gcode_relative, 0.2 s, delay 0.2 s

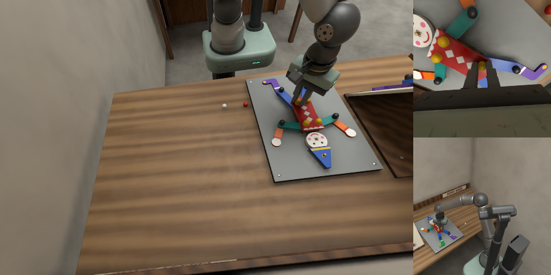R 490 149 58, 0 0 -100, -78 -62 0, 15. Camera 853 -127 517, -51 -3 -86, 10 99 -9

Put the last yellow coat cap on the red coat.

G91 G1 X0.1 Y-0.7 Z0.8 A0.0 B0.0 C0.0 S29.7
